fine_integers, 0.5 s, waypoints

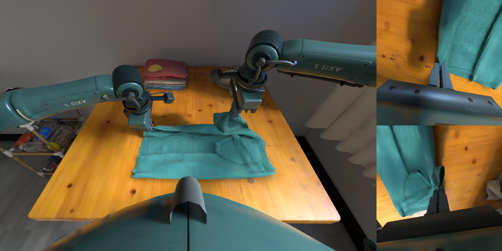R 468 -143 867, 18 4 -98, 98 4 18, 3. L 464 135 805, 23 0 -97, -97 0 -23, 4. Base. Head 0 48. Camera 108 0 1205, 67 0 -74, 0 -100 0
46753,-14265,86656,20911,21955,2376,254,46378,13481,80512,-20926,21015,-2525,447,0,0,0,4,8369

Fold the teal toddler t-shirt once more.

40627,-14247,85744,22221,20091,2976,322,44323,13488,80441,-20413,20508,-3395,416,4,-8,0,4,8363
